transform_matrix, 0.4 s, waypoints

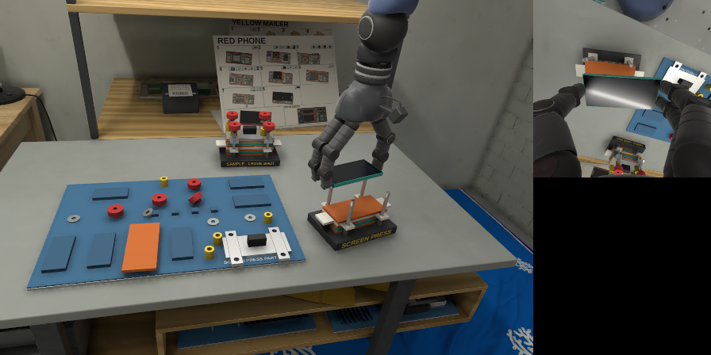R 580 -251 155, 0 0 -100, 13 99 1, 119, tips 0 -72 177, 15 69 178, -15 69 178. Base. Camera 170 295 522, 66 -54 -52, -60 -80 7
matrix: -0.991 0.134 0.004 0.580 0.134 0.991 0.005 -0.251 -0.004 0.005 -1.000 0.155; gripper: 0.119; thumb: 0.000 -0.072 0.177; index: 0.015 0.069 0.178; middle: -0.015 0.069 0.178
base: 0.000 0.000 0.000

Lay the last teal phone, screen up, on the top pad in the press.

matrix: -0.983 0.183 0.002 0.568 0.183 0.983 -0.003 -0.280 -0.002 -0.002 -1.000 0.149; gripper: 0.104; thumb: 0.000 -0.059 0.178; index: 0.015 0.058 0.179; middle: -0.015 0.057 0.179
